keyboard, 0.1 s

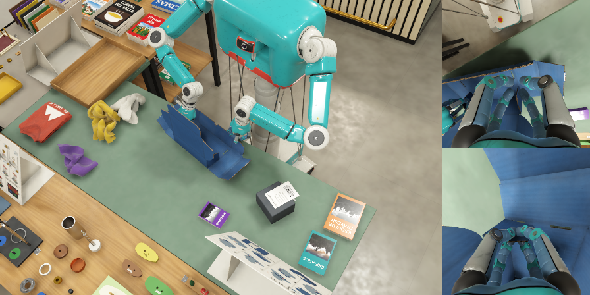R -303 1453 1114, -34 90 -28, 94 31 -15, 0, tips 0 -6 123, 7 0 122, 0 8 123, -8 0 123. L -46 1390 1005, -19 98 5, 94 20 -29, 17, tips 0 17 122, 14 0 121, 0 -14 121, -14 0 121. Base. Camera 1501, -7 82 57, 100 8 0

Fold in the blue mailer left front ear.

R> x1 L> d9 f3 w1 q4 j1 x3 thumb 0 -5 -3 index -7 0 -4 middle 0 7 -4 ring 7 0 -4
